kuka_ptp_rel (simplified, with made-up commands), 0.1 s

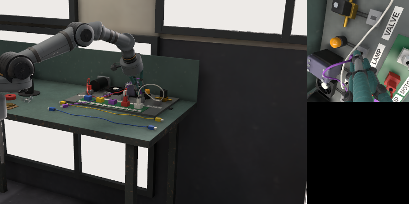R joints 57 -35 62 48 4 49 -15, 763 -320 78, 52 0 -86, -43 -86 -26, 17. Torso joints 746. Base. Camera -859 -1101 555, 88 38 -29, 41 -91 3

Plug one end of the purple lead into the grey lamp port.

PTP_REL {A1 0.23, A2 -0.20, A3 0.20, A4 0.17, A5 0.26, A6 -0.41, A7 -0.08}
GRIP(0.4)
